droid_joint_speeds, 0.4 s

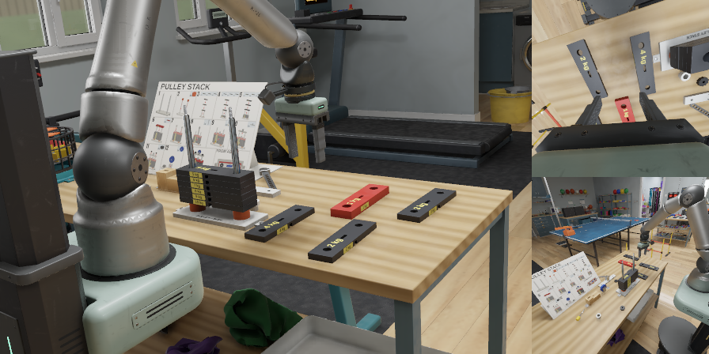R joints -17 22 -29 113 14 45 -10, 502 -54 955, 5 -1 -100, 15 99 0, 68. Torso joints 499. Base. Camera -554 -801 1294, 74 61 -28, 61 -79 -9

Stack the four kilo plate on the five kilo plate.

[-0.09, 0.27, 0.30, 0.16, 0.16, -0.47, -0.14, 0.38, 0.000, 0.000, 0.000, 0.000]
